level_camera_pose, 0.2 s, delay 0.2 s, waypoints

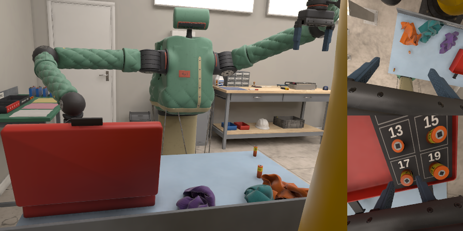R -360 394 930, 0 100 0, -98 0 -21, 48. L 485 -49 949, 0 100 0, -97 0 -22, 110. Base. Camera 504, 1 22 97, 100 -4 0
R410599483500600500402500479048 L621488487500600500403500478110 B500500500

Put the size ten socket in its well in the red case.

R416593483500600500402500479048
